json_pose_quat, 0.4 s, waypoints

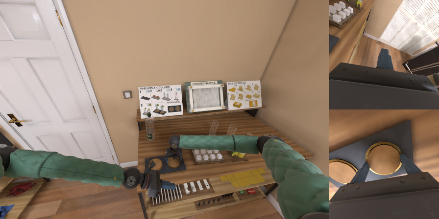R 643 -208 29, 0 0 -100, -15 -99 0, 88. L 406 -123 192, -23 -91 -35, -94 12 31, 0. Base. Camera 152 -22 802, 83 -19 -52, -22 -97 0
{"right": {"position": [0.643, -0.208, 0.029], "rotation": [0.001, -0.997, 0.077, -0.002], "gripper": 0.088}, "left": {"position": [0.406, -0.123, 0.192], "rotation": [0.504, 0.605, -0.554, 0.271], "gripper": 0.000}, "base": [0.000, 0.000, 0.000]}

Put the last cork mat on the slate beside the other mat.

{"right": {"position": [0.643, -0.207, 0.028], "gripper": 0.100}, "left": {"position": [0.406, -0.122, 0.192]}}
